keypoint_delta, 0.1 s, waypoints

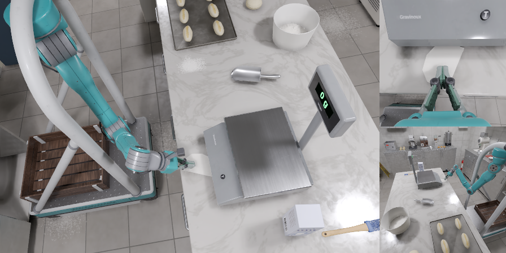R -99 1008 370, 69 71 14, 20 1 -98, 0. Camera 1930, -9 88 47, 99 10 0

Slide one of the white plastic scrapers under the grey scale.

R522507474498502497498502497
